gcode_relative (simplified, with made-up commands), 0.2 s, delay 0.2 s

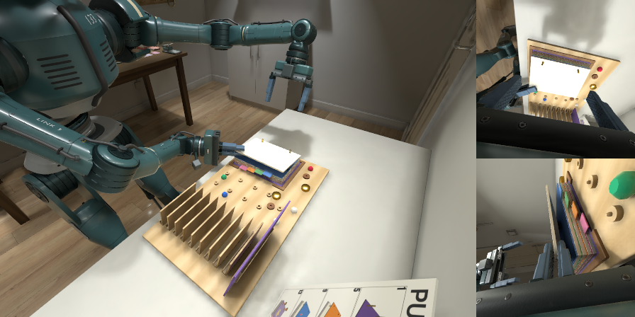R 444 177 68, 94 31 -10, -5 -16 -99, 9. L 545 317 192, -11 -36 -92, 96 -28 -1, 110. Base. Camera 664 -380 522, -30 72 -63, 93 37 -2

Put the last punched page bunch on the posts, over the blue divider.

T1 G91 G1 X-2.3 Y-0.8 Z-0.1 A0.0 B-0.2 C0.0 S19.5
